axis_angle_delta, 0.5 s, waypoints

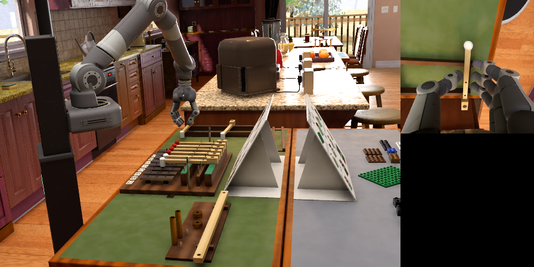R 531 268 77, -5 3 -100, -84 54 6, 19, tips 0 -22 176, 30 20 178, 0 20 179, -30 20 178. Base. Camera -164 -1785 627, 34 90 -27, 93 -37 -6

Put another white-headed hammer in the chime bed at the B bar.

position: 0.1 0.5 -3.1; rotation: 0.06 -0.05 -1.00 0.6; gripper: 1.9; thumb: 0.0 -0.1 0.0; index: 0.0 0.0 0.0; ring: 0.0 0.0 0.0
base: 0.0 0.0 0.0
